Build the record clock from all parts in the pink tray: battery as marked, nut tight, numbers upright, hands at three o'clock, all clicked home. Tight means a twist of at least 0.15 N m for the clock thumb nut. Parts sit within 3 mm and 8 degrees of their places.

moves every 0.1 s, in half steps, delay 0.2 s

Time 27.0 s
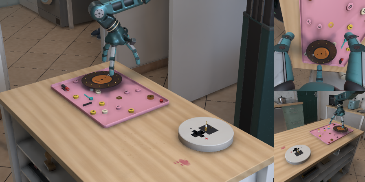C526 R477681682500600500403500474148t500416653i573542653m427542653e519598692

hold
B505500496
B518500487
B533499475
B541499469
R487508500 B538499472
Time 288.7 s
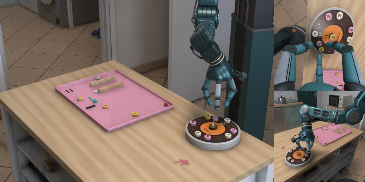C526 R567688605499600491402497478044t500470653i526515652m474515652e564630671

R494520501500582500500
R494538498498562499500
R494536498500536500500
R497518498
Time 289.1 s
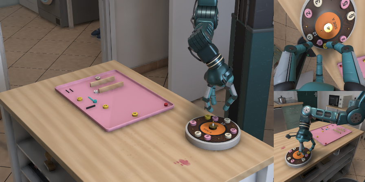C526 R566690605500600500409500541044t500470653i526515652m474515652e564633676

hold
hold
hold
hold
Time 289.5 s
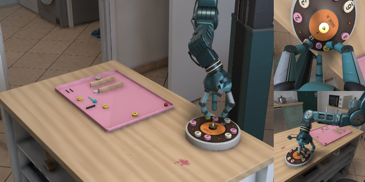C526 R565695604500600501416500555044t500470653i526515652m474515652e565633678

R499510502t500505500i496498500m503498500
R497520500
R497524500t500506500i496498500m504498500
R498520499t500506500i496498500m504498500
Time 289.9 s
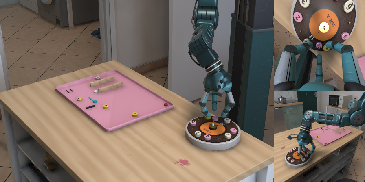C526 R565696605500600500416500554042t500471653i526515652m475515652e565633678

R500518500t500505500i496498500m504498500
R500516500t500505500i496498500m504498500
R500514500t500505500i496498500m504498500
R499514502t500505500i496498500m504498500
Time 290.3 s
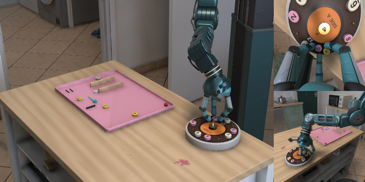C526 R565700604500600500416500554028t500479653i520512652m480512652e564633678

Rt500505500i496498500m504498500
R498516503502500501500t500505500i496498500m504498500
Rt500500499i496498500m499500500
Rt500501500i499500500m501500500
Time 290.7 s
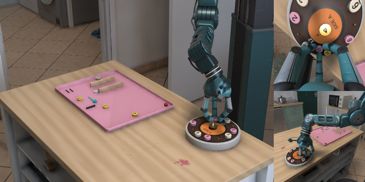C526 R566700604501600499416501554020t500483653i516509652m483510652e564633677

Rt500504498i496498498m504497498
Ri497499499
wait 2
R496504505
R496492505
